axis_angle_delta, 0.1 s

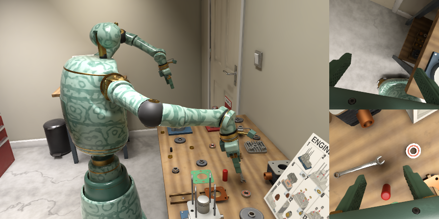R 436 -611 89, 22 -16 -96, -60 -80 -1, 65. L 549 234 199, 26 -6 -96, -20 -98 1, 110. Base. Camera -164 -1302 691, 37 85 -37, 91 -42 -6

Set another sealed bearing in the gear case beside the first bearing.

right position: -0.9 -5.1 -1.1; rotation: 0.05 0.03 1.00 1.2
left position: 0.0 0.0 0.0
base: 0.0 0.0 0.0
